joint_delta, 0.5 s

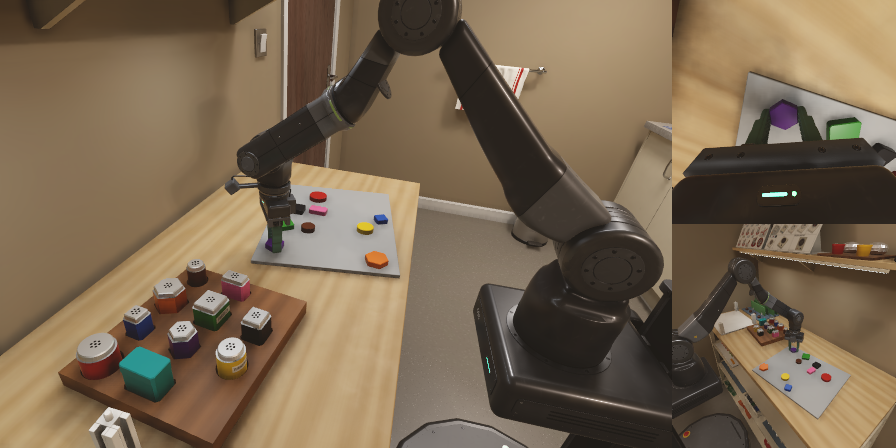R joints 8 55 71 0 53 -39, 630 -149 24, 0 0 -100, 52 -86 0, 38. Torso joints 499. Camera 384 537 497, 13 -86 -50, -98 -20 8

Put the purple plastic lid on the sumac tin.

R468450501500549542489
